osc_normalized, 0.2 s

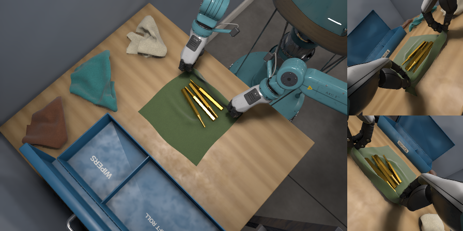R 459 -198 893, -1 0 -100, 100 9 -1, 0, tips 14 43 123, 19 55 125, 4 52 124. L 464 14 892, -1 1 -100, -94 34 2, 0, tips 17 -49 124, 21 -62 124, 3 -49 125. Base. Camera 821 64 1773, -21 -20 -96, -70 72 1

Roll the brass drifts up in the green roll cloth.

[0.072, 0.004, 0.022, 0.000, 0.000, 0.000, 0.99, 0.000, 0.000, 0.000, 0.000, 0.000, 0.000, 0.000, 0.000, 0.000, 0.051, 0.001, 0.021, 0.000, 0.000, 0.000, 1.00, 0.000, 0.000, 0.000, 0.000, 0.000, 0.000, 0.000, 0.000, 0.000, 0.000, 0.000, 0.000]
